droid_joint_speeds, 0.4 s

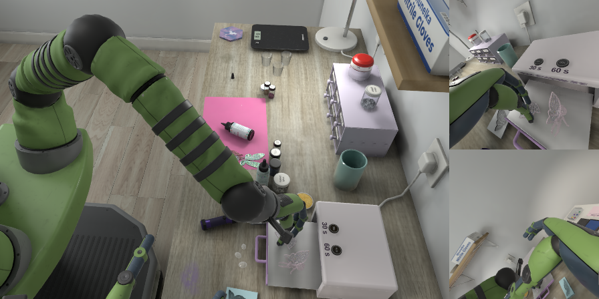R joints 22 -6 -1 146 129 52 -82, 529 -259 291, 57 82 -7, 82 -58 0, 118, tips 15 -28 141, 23 110 144, 6 110 144. L joints -42 60 -17 77 130 -54 -68, 715 -54 32, 9 -6 -99, -67 -74 -2, 22, tips 15 -23 147, 24 -58 145, 6 -62 143. Torso joints 304. Camera 610 -459 790, -6 65 -76, 100 8 0

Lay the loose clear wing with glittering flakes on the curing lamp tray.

[0.00, 0.00, 0.00, 0.00, 0.00, 0.00, 0.00, 0.00, 0.000, 0.000, 0.000, 0.000, 0.000, 0.000, 0.000, 0.000, 0.000, 0.00, 0.00, 0.00, 0.00, 0.00, 0.00, 0.00, 0.78, -0.003, 0.018, 0.000, 0.003, -0.019, 0.005, 0.000, -0.008, -0.002, 0.000]
